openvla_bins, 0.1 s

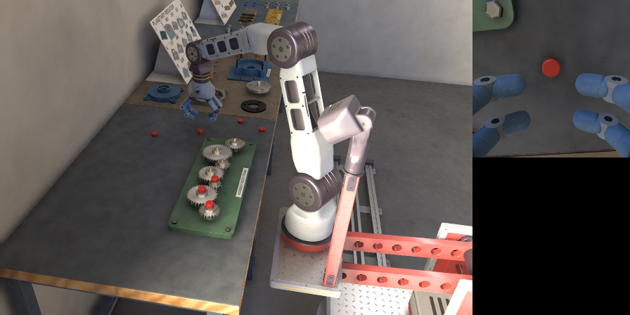R -125 -140 1604, -3 84 55, -97 -15 17, 40, tips 19 -28 131, 18 28 131, -18 28 131, -18 -28 131. Base. Camera 826, 3 -83 -55

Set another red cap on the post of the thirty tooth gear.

128 133 131 128 127 126 82 128 128 128 128 128 128 128 128 128 128 128 128 128 128 128
